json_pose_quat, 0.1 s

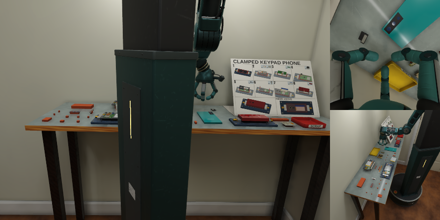R 339 308 58, 0 0 -100, -96 26 0, 29, tips 0 -23 137, 20 11 136, -20 11 136. Base. Camera -362 -473 296, 50 82 -28, 86 -51 3
{"arm": {"position": [0.339, 0.308, 0.058], "rotation": [0.002, -0.607, 0.795, -0.001], "gripper": 0.029, "thumb": [0.000, -0.023, 0.137], "index": [0.020, 0.011, 0.136], "middle": [-0.020, 0.011, 0.136]}, "base": [0.000, 0.000, 0.000]}

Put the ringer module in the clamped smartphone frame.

{"arm": {"position": [0.337, 0.308, 0.059], "rotation": [0.003, -0.607, 0.795, -0.002]}, "base": [0.023, 0.001, 0.067]}
